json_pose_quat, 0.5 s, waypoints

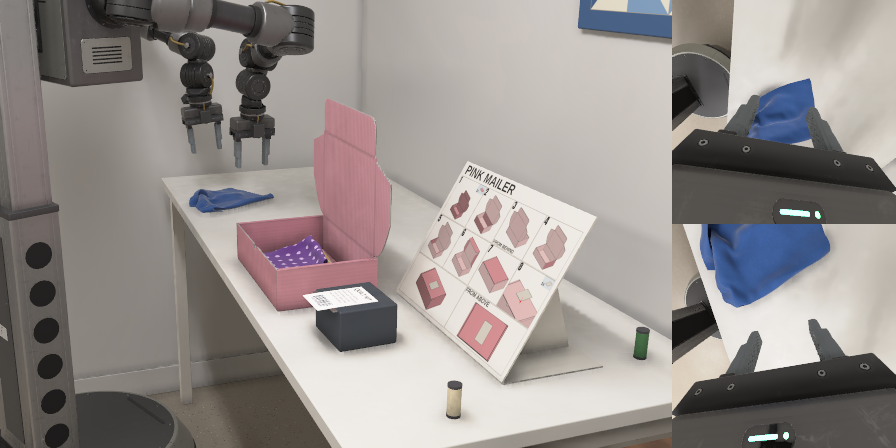R 492 -94 919, 2 9 -100, 97 -24 0, 66. L 525 163 915, 8 -3 -100, 94 -33 9, 66. Base. Camera -855 -1849 1412, 66 70 -29, 73 -69 1
{"right": {"position": [0.492, -0.094, 0.919], "rotation": [0.029, -0.786, -0.617, -0.036], "gripper": 0.066}, "left": {"position": [0.525, 0.163, 0.915], "rotation": [0.038, 0.815, 0.578, 0.025], "gripper": 0.066}, "base": [0.000, 0.000, 0.000]}

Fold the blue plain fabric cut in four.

{"right": {"position": [0.489, -0.089, 0.917]}, "left": {"position": [0.533, 0.182, 0.915], "rotation": [0.030, 0.813, 0.582, 0.016]}}
